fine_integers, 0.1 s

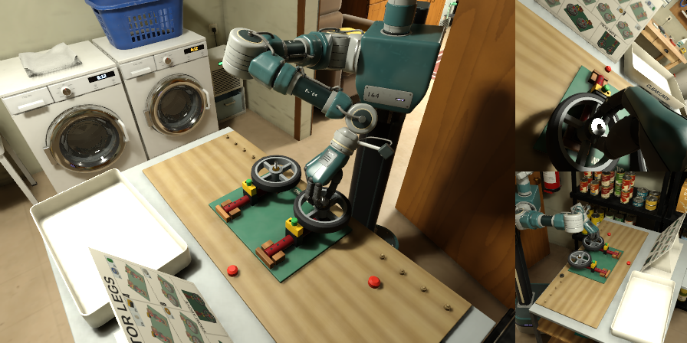R 463 -43 103, 0 0 -100, 86 -51 0, 18, tips 13 30 124, 23 64 126, 7 63 125, -10 43 56, -22 42 51. Base. Camera 1060 118 703, -67 -39 -64, -47 88 -5
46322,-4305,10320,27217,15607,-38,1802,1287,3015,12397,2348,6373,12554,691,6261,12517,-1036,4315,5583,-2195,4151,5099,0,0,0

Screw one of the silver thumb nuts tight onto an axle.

46383,-4215,10526,27269,15521,-40,1826,1282,2912,12399,2348,6478,12557,687,6369,12523,-1051,4346,5565,-2144,4122,5151,-1,-6,-1
